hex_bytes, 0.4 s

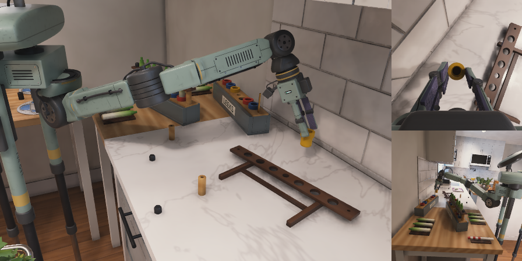R 315 402 850, 38 90 -22, -49 0 -87, 37. Base. Camera 512, 0 44 90, 100 -1 0

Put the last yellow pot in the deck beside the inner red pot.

6125285277FD8117DCBC0800800800
